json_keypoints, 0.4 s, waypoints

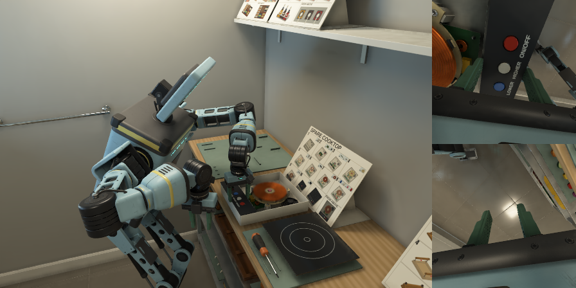R 351 -309 151, -1 1 -100, 100 5 -1, 44. L 417 -1 68, 0 0 -100, -85 -53 0, 69. Base. Camera 660 -1142 855, -26 87 -42, 96 26 -4
{"right": {"points": [351.7, -310.5, 270.8, 318.9, -310.5, 151.0, 382.9, -307.5, 150.6]}, "left": {"points": [417.4, -1.2, 187.9, 379.2, -24.2, 68.0, 454.6, 22.7, 67.9]}, "base": [0.0, 0.0, 0.000]}

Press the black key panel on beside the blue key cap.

{"right": {"points": [352.8, -311.0, 271.1, 320.0, -310.9, 151.3, 384.0, -307.9, 150.9]}, "left": {"points": [418.1, -1.7, 189.3, 383.8, -21.3, 69.5, 450.0, 19.8, 69.2]}, "base": [0.1, -0.2, 0.000]}
